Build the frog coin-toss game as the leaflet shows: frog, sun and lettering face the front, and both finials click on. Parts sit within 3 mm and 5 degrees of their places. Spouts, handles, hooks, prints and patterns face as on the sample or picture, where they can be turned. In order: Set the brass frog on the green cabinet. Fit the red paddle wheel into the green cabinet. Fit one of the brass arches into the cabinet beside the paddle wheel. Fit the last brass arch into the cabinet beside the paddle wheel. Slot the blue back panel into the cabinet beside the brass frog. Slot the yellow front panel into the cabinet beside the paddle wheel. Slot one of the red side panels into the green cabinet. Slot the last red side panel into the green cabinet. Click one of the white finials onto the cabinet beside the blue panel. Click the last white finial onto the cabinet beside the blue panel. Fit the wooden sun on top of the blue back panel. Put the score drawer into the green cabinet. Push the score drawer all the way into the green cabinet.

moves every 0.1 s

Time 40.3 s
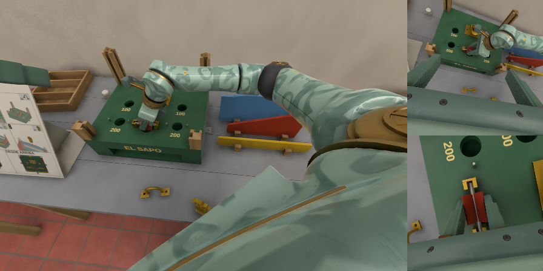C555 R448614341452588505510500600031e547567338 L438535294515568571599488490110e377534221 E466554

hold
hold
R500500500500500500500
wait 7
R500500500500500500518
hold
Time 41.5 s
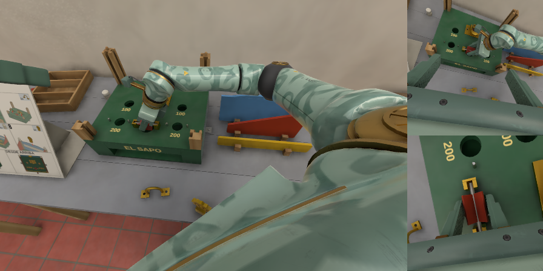C555 R448614341452588505510500600049e547567338 L438535294515568571599488490110e377534221 E466554

hold
hold
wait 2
R502492499 L494500499499500501500
R505485497500500499500 L486501499498499502500
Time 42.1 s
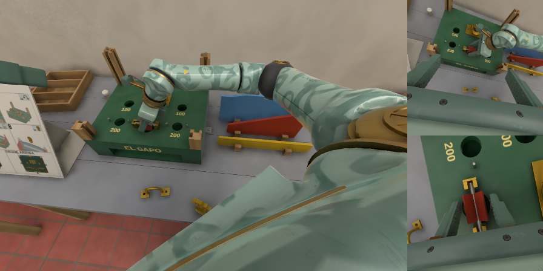C555 R448612340452588505510500600049e547566338 L436535294515569571599489491110e377534221 E466554

R509479487500499498500 L475502498495498505500
R512480474500498497500 L467503497491497508500
R513491460500496494500 L464504496489497510500
R512505450500494491500 L463504496488497510500
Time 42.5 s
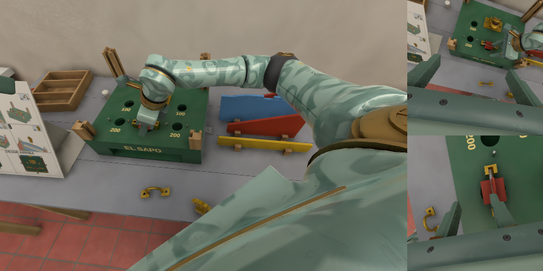C555 R453606331456590504507499600049e548562340 L424536293505577563600498495110e375531217 E466554

R511515446500493490500 L461504497488496510500
R510519446500493490500 L461503497488496511500
R510520446499493490500 L462503496488496511500
R510520448499494491500 L463502496489497511500
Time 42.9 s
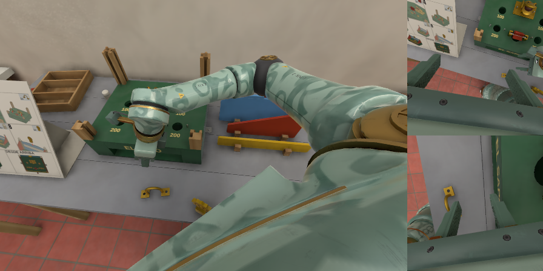C555 R458615306471596500495499600049e540563338 L406538291488588547599514499110e376526215 E466554

R509519453499494492500 L465502496490497510500
R507517459499495493500 L469502496492497509500
R505512471500497496500 L477501498495498506500
R503507482 L485501499
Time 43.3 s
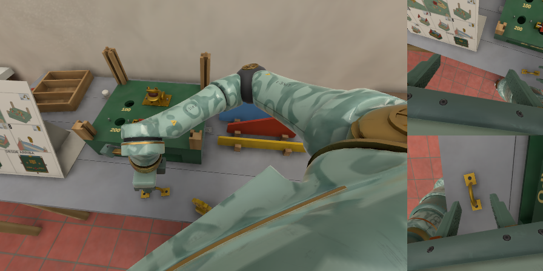C555 R460621291479598498490499599049e531567335 L394539291478590537597524500110e376523214 E466554

R502503492 L493500499499499501500
hold
hold
hold
hold
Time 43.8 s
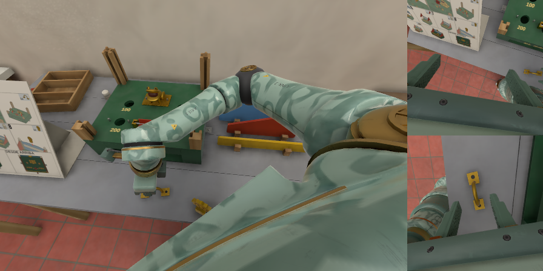C555 R461622289479598498490500599049e530568335 L393539290477590537597525501110e376524214 E466554

hold
L501499500
hold
L501499500
R500500500
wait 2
R500505500499500499486
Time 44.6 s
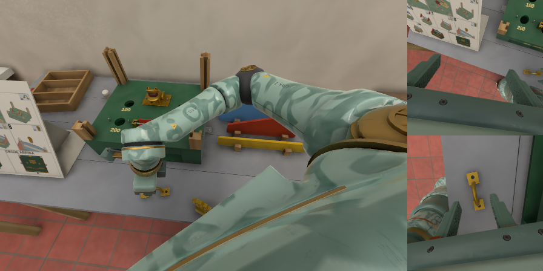C555 R461622290479598498490500599049e530568335 L393539291477590537597525500110e376523214 E466554

R499511499
R499517499
R498521499
R498521499e499504498
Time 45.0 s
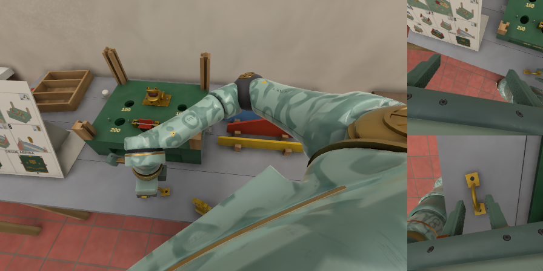C555 R460630289480598497490501599035e530571333 L393539291477590537597525500110e376523214 E466554

R499516499e498501499
R499510500
R500507500
R500503500
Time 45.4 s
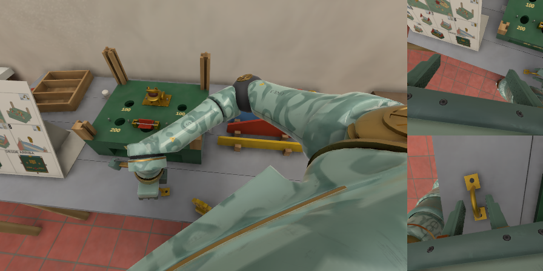C555 R459634289480598497490501599035e530572332 L393538291477590537597525500110e376523214 E466554

hold
hold
R500500499500500500465
hold
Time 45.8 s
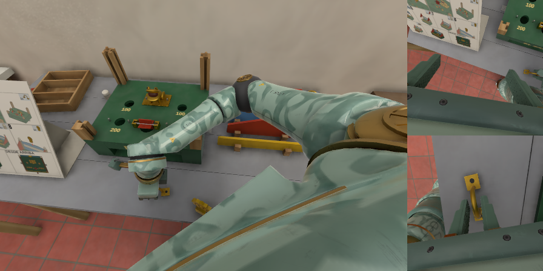C555 R459634289480598497490501599008e530572332 L393538291477590537597525500110e376523214 E466554

hold
hold
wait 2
R501492500
R500484501
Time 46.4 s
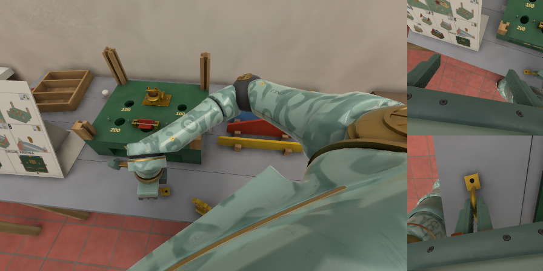C555 R459632289480598497490501599007e530572332 L393539291477590537597524500110e376523214 E466554

R495473508
R489465515500501500500
R484462524500503500500
R481464530500504500500
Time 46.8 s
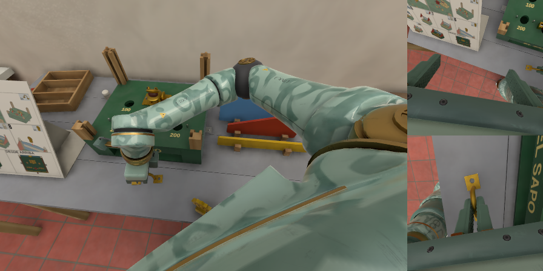C555 R454618297480598498492501600007e528563336 L393538291477590537597525501110e376523214 E466554

R479467533500504500500
R477469534500504500500
R477471535500504500500
R477472536501504501500
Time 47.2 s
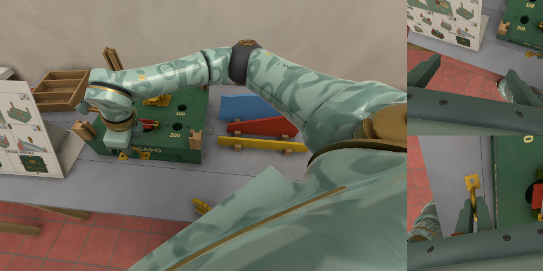C555 R446607310480598498497501600007e525554337 L393539291477590537597525501110e376523214 E466554

R476473538501504501500
R476475538500504501500
R476478539500504500500
R475482540501504500500
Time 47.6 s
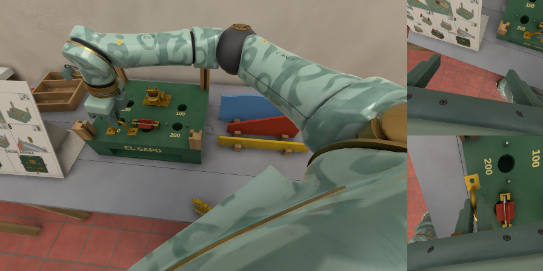C555 R434596328480598499504502600007e519546336 L393538291477590537597525501110e376523214 E466554

R474488541501504501500
R475495541501504501500
R479508534
R485519524501502500500
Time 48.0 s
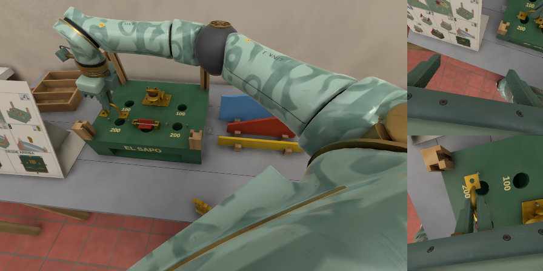C555 R425595342479598500508502600007e508543331 L393538291477590537597525501110e376523214 E466554

R492521513
R497515505
R500509501
R501503499
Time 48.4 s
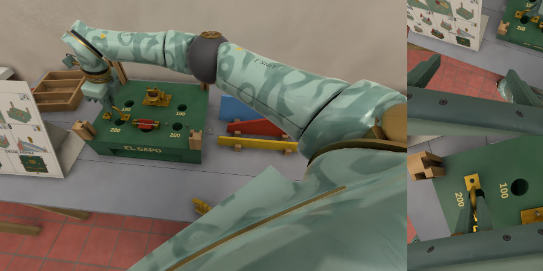C555 R422602346479598501509501600007e504546328 L393538291477590537597525500110e376523214 E466554

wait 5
R501499499
hold
hold
hold
R500501500
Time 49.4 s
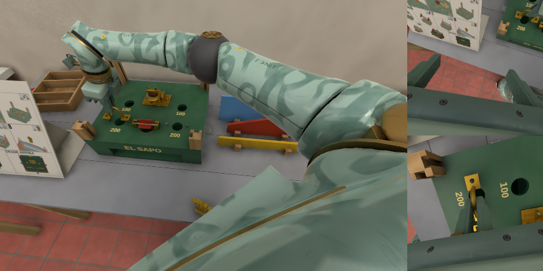C555 R423602346479598501509501600007e505546328 L393539291477590537597524500110e376523214 E466554

R500503500
R501505499500501501500
R501505499
R501505500
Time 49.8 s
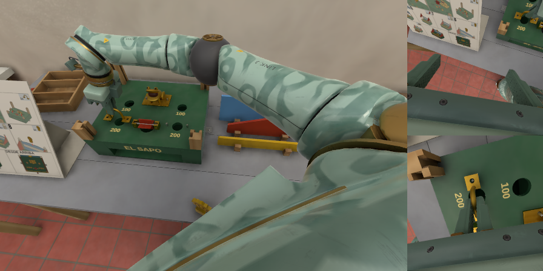C555 R423604346479598501510501600007e505548328 L393539291477590537597524500110e376523214 E466554

R500505500
R500505500
R500505499
R501505499
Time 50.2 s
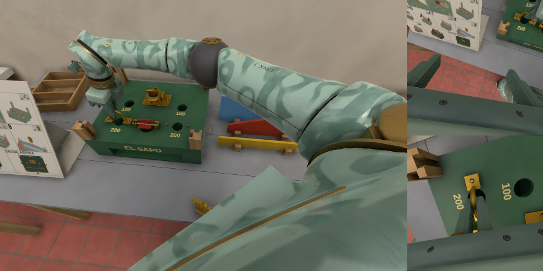C555 R423606346479598501510501599007e505549328 L393539291477590537597524500110e376523214 E466554

R501505500
R501504500
R500502499
hold
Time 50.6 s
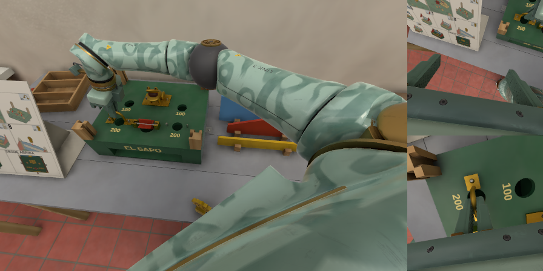C555 R423608346479598501510501600007e505550328 L393538291477590537597525500110e376523214 E466554

hold
hold
R500499500500500500500
hold
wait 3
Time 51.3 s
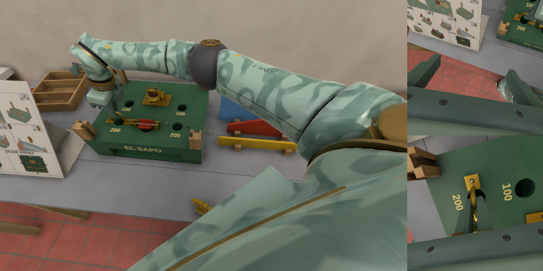C555 R423608346479598501510501600007e504550327 L393538291477590537597524500110e376523214 E466554

R501500500500500500516
hold
hold
R500499499
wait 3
R501494500
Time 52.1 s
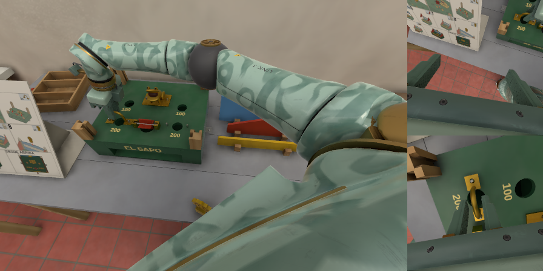C555 R423608346479598501510501600023e504550327 L393539291477590537597524500110e376523214 E466554

R502487500
R502477500
R502472499
R502476499
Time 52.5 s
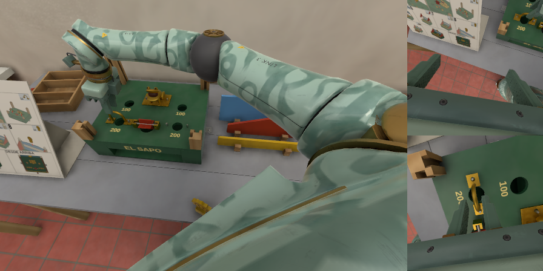C555 R423599346479598501510501600023e506545329 L393538291477590537597524500110e376523214 E466554

R501484499
R500492500
R500497500
hold
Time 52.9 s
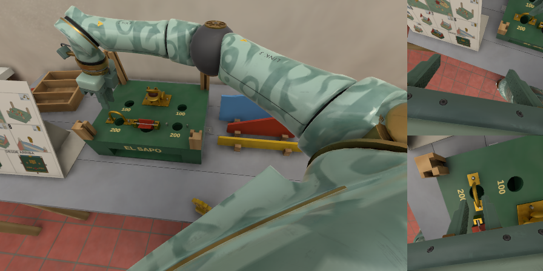C555 R423595346479598501510501600023e506542329 L393539291477590537597524500110e376523214 E466554

hold
B498498498
B492490492
B483481484
B475473477
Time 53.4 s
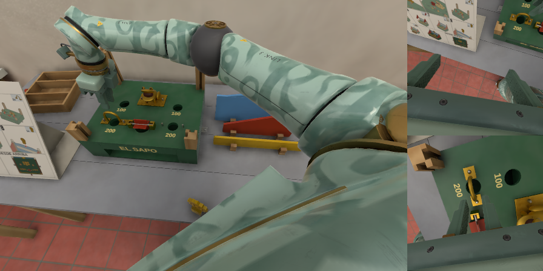C555 R424596346480598501510501600023e507542329 L393539291478590537597524500110e378523214 E466554

B472469473
B472469473
B476474477
B483482484
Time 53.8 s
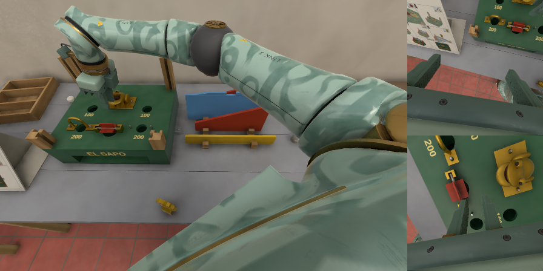C555 R423595346479598501510501600023e507542329 L393538291477590537597525500110e377523215 E465554

B493491493
hold
hold
hold
